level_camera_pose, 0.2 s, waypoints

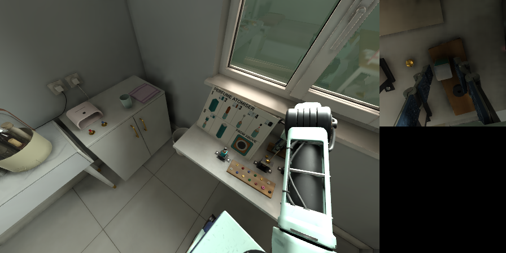R 531 741 437, 0 100 1, 63 0 78, 44. Base. Camera 798, 0 78 62, 100 0 0
R633685359500600501563500578044 B500500500

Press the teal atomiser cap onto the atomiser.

R633685359500600501563500578004
